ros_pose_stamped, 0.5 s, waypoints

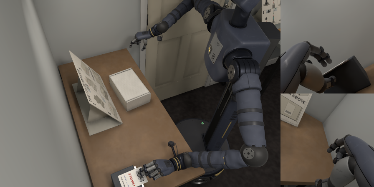R 500 -340 131, 34 0 -94, 94 0 34, 47, tips 15 4 124, 15 89 125, 6 43 74, -10 40 66, -22 39 60. L 495 506 78, 84 33 -44, -41 -16 -90, 30, tips 15 -25 124, 23 -70 125, 6 -70 125, -10 -40 66, -21 -39 60. Base. Camera 537 889 1068, -4 -66 -75, -100 4 1
right_pose: {position: {x: 0.5002, y: -0.3396, z: 0.1314}, orientation: {x: 0.695, y: 0.698, z: 0.124, w: 0.121}}
right_gripper: {position: 0.0470}
right_thumb: {thumb_x: 0.0149, thumb_y: 0.0043, thumb_z: 0.1239}
right_index: {index_x: 0.0150, index_y: 0.0890, index_z: 0.1252}
right_middle: {middle_x: 0.0063, middle_y: 0.0435, middle_z: 0.0740}
right_ring: {ring_x: -0.0096, ring_y: 0.0400, ring_z: 0.0659}
right_little: {little_x: -0.0216, little_y: 0.0394, little_z: 0.0595}
left_pose: {position: {x: 0.4953, y: 0.5063, z: 0.0777}, orientation: {x: -0.701, y: 0.478, z: -0.299, w: 0.437}}
left_gripper: {position: 0.0296}
left_thumb: {thumb_x: 0.0151, thumb_y: -0.0250, thumb_z: 0.1239}
left_index: {index_x: 0.0234, index_y: -0.0695, index_z: 0.1250}
left_middle: {middle_x: 0.0061, middle_y: -0.0696, middle_z: 0.1253}
left_ring: {ring_x: -0.0097, ring_y: -0.0404, ring_z: 0.0664}
left_little: {little_x: -0.0214, little_y: -0.0389, little_z: 0.0601}
base: {forward: 0.0000, left: 0.0000, turn_left: 0.000}

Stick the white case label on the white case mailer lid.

right_pose: {position: {x: 0.5001, y: -0.3396, z: 0.1315}, orientation: {x: 0.695, y: 0.698, z: 0.124, w: 0.121}}
right_gripper: {position: 0.0469}
right_thumb: {thumb_x: 0.0148, thumb_y: 0.0044, thumb_z: 0.1239}
right_index: {index_x: 0.0150, index_y: 0.0891, index_z: 0.1252}
right_middle: {middle_x: 0.0062, middle_y: 0.0436, middle_z: 0.0742}
right_ring: {ring_x: -0.0096, ring_y: 0.0400, ring_z: 0.0660}
right_little: {little_x: -0.0215, little_y: 0.0394, little_z: 0.0596}
left_pose: {position: {x: 0.4974, y: 0.5067, z: 0.0786}, orientation: {x: -0.701, y: 0.478, z: -0.299, w: 0.436}}
left_gripper: {position: 0.0231}
left_thumb: {thumb_x: 0.0151, thumb_y: -0.0284, thumb_z: 0.1239}
left_index: {index_x: 0.0234, index_y: -0.0660, index_z: 0.1250}
left_middle: {middle_x: 0.0061, middle_y: -0.0651, middle_z: 0.1253}
left_little: {little_x: -0.0212, little_y: -0.0389, little_z: 0.0601}
